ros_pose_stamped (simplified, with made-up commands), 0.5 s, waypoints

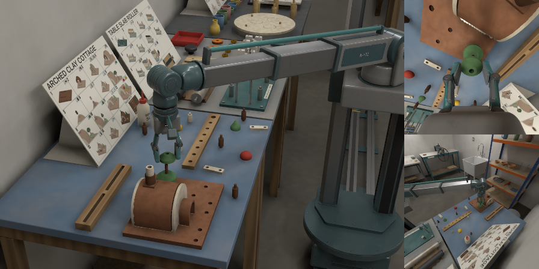R 775 -579 120, 0 0 -100, 52 -85 0, 46. Base. Camera 1973 -141 942, -83 -23 -51, -27 96 0
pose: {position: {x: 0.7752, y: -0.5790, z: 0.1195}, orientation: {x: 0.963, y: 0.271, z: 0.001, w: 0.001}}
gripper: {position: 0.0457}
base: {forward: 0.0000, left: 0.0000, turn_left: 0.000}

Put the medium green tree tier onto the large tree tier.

pose: {position: {x: 0.7762, y: -0.5821, z: 0.1091}, orientation: {x: 0.963, y: 0.271, z: 0.001, w: 0.000}}
gripper: {position: 0.0364}
